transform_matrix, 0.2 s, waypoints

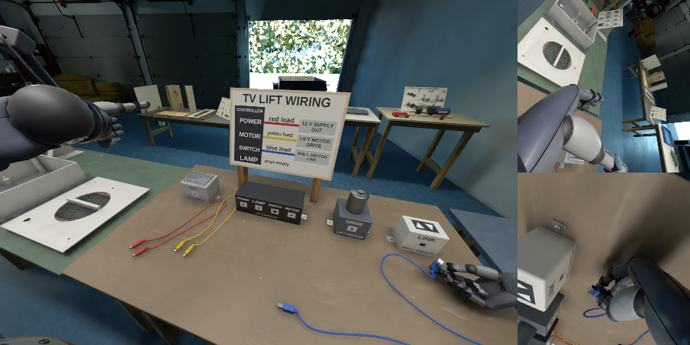R 547 -351 56, 28 96 -10, -1 -10 -99, 0, tips 16 49 121, 24 68 128, 5 41 117, -10 43 56, -22 41 51. L 452 470 416, 99 10 -11, 13 -91 40, 96, tips 15 12 123, 21 -106 124, 4 -106 125, -13 -107 122, -28 -104 102. Base. Head 19 32. Camera 135 28 525, 80 27 -53, 32 -95 0
right matrix: 0.961 -0.006 0.277 0.547 -0.276 -0.105 0.955 -0.351 0.023 -0.994 -0.102 0.056; gripper: 0.000; thumb: 0.016 0.049 0.121; index: 0.024 0.068 0.128; middle: 0.005 0.041 0.117; ring: -0.010 0.043 0.056; little: -0.022 0.041 0.051
left matrix: 0.058 0.130 0.990 0.452 0.408 -0.908 0.095 0.470 0.911 0.399 -0.105 0.416; gripper: 0.096; thumb: 0.015 0.012 0.123; index: 0.021 -0.106 0.124; middle: 0.004 -0.106 0.125; ring: -0.013 -0.107 0.122; little: -0.028 -0.104 0.102
base: 0.000 0.000 0.000
head: 0.323 0.559

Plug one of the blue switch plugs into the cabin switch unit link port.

right matrix: 0.963 0.010 0.271 0.539 -0.267 -0.123 0.956 -0.348 0.043 -0.992 -0.115 0.064; thumb: 0.022 0.072 0.107; index: 0.020 0.039 0.118; middle: 0.005 0.040 0.117; ring: -0.011 0.043 0.056
base: 0.000 0.000 0.001
